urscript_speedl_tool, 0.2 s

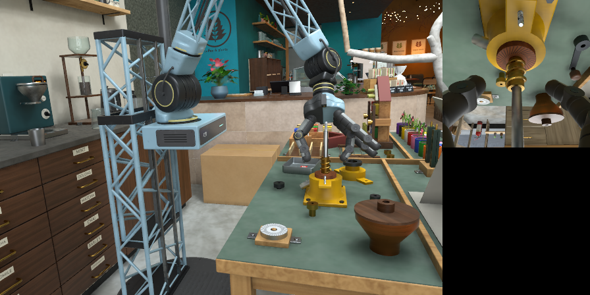R 273 227 880, -11 87 -48, 96 -4 -29, 74, tips 0 -50 176, 30 123 159, 0 47 178, -30 124 158. Camera 349, -1 21 98, 100 6 0

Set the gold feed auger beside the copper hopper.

speedl(in_tool([0.012, -0.002, 0.026, 0.00, -0.02, 0.02]), a=5)
rq_move(131)
set_thumb([0.000, 0.000, 0.000])
set_index([0.000, 0.000, 0.000])
set_middle([0.000, 0.000, 0.000])
set_ring([0.000, 0.000, 0.000])
